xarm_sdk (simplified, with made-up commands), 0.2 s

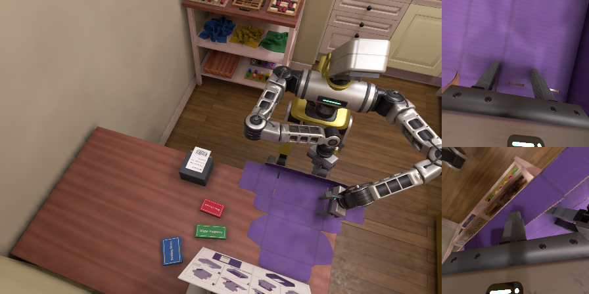R 345 19 924, 26 0 -97, 49 86 13, 0. L 466 73 878, 0 -48 -88, -100 1 0, 60. Base. Camera 985 -155 2059, -48 -19 -86, -33 94 -3
right.set_servo_cartesian([344.6, 19.0, 924.5, 172.4, 12.8, 148.5])
right.set_gripper_position(0)
left.set_servo_cartesian([466.3, 72.8, 878.0, -179.8, -28.5, -90.4])
left.set_gripper_position(465)
base.move(0.0, 0.0, 0.0)

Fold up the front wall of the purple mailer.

right.set_servo_cartesian([373.7, 19.1, 901.5, 172.2, 13.0, 148.4])
left.set_servo_cartesian([466.2, 72.9, 869.2, -179.8, -28.1, -90.6])
left.set_gripper_position(464)
